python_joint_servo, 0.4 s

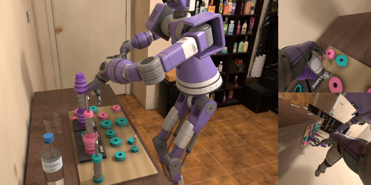R joints -42 56 38 108 -21 59 -14, 329 -352 204, 94 30 -15, -30 95 0, 96, tips 15 -12 123, 21 106 124, 4 106 125, -13 107 122. L joints 89 25 -96 93 39 -57 63, 530 -7 88, -1 0 -100, -93 36 1, 72, tips 15 -3 124, 24 -91 126, 6 -90 126, -10 -40 66. Torso joints 486. Base. Camera 666 1133 677, -30 -85 -42, -95 32 3
right.servo_j([-0.735, 0.975, 0.656, 1.878, -0.361, 1.030, -0.248])
right.gripper.move(0.096)
right.move_thumb(0.015, -0.012, 0.123)
right.move_index(0.021, 0.106, 0.124)
right.move_middle(0.004, 0.106, 0.125)
right.move_ring(-0.013, 0.107, 0.122)
left.servo_j([1.559, 0.435, -1.669, 1.618, 0.673, -0.990, 1.104])
left.gripper.move(0.072)
left.move_thumb(0.015, -0.003, 0.124)
left.move_index(0.024, -0.091, 0.126)
left.move_middle(0.006, -0.090, 0.126)
left.move_ring(-0.010, -0.040, 0.066)
torso.move(0.486)
base.move(0.000, 0.000, 0.000)

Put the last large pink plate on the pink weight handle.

right.servo_j([-0.737, 0.973, 0.661, 1.881, -0.360, 1.030, -0.247])
left.servo_j([1.533, 0.210, -1.677, 1.217, 0.717, -0.864, 1.035])
left.move_thumb(0.015, -0.004, 0.124)
torso.move(0.485)
